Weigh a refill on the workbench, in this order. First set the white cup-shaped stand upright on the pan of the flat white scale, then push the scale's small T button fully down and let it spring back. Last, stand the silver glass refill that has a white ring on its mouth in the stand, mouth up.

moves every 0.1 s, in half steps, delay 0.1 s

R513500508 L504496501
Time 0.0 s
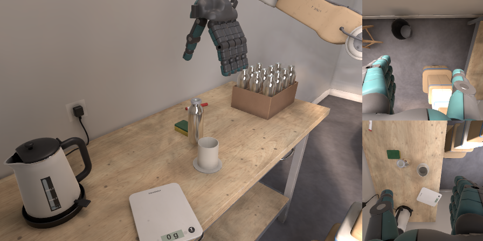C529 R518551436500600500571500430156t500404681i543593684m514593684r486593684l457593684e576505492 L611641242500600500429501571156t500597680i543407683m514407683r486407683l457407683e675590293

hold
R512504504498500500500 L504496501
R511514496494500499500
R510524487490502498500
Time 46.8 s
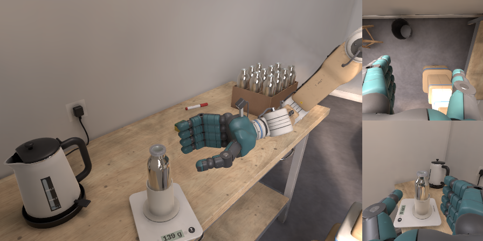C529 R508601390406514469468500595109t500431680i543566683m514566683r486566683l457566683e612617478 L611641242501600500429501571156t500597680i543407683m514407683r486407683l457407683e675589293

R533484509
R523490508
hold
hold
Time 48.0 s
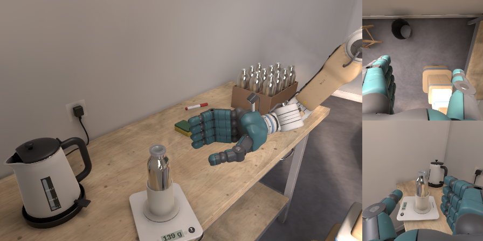C529 R513599392406513469468500595109t500431680i543566683m514566683r486566683l457566683e616617479 L611641242500600500429501571156t500597680i543407683m514407683r486407683l457407683e675590294

hold
hold
hold
hold
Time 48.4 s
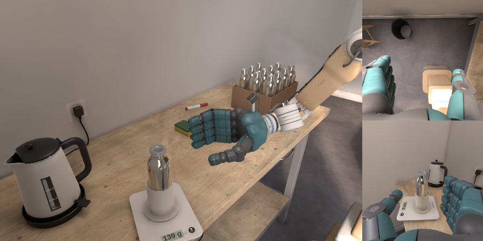C529 R513599392406514469468500595109t500431680i543566683m514566683r486566683l457566683e616617480 L611641242501600500429501571156t500597680i543407683m514407683r486407683l457407683e675590294

hold
hold
hold
hold
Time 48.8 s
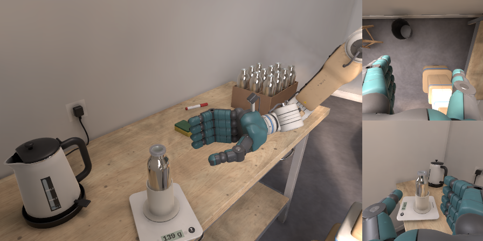C529 R513599392406514469468500595109t500431680i543566683m514566683r486566683l457566683e616617480 L611641242501600500429501571156t500597680i543407683m514407683r486407683l457407683e674590294

done
